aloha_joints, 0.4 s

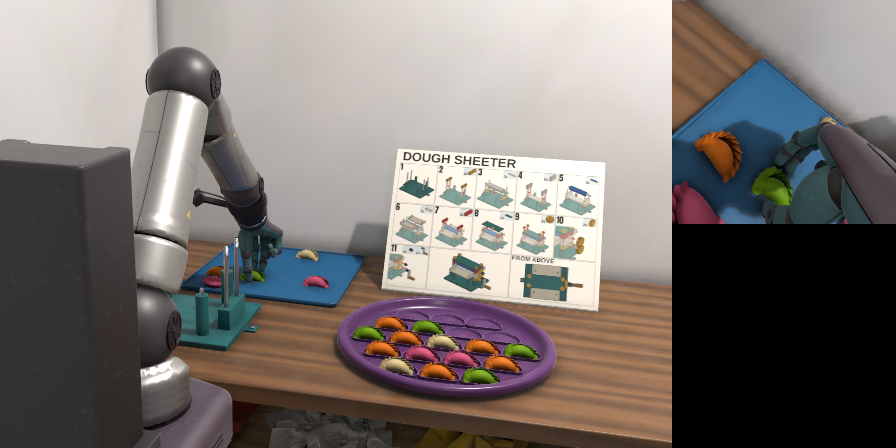R joints -5 38 -2 89 -3 16 7, 670 50 22, 0 1 -100, 100 0 0, 40, tips 15 19 124, 24 74 125, 7 74 125, -10 40 66, -22 39 60. Torso joints 570. Base. Camera -701 -413 547, 94 20 -28, 22 -98 3
[-0.086, 0.667, -0.030, 1.550, -0.058, 0.277, 0.122, 0.42, 0.015, 0.019, 0.124, 0.024, 0.074, 0.125, 0.007, 0.074, 0.125, -0.010, 0.040, 0.066, -0.022, 0.039, 0.060, 0.570, 0.000, 0.000, 0.000]

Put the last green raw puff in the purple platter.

[-0.087, 0.667, -0.031, 1.550, -0.058, 0.278, 0.123, 0.27, 0.015, 0.025, 0.124, 0.024, 0.067, 0.125, 0.007, 0.067, 0.125, -0.010, 0.040, 0.066, -0.022, 0.039, 0.060, 0.570, 0.000, 0.000, 0.000]
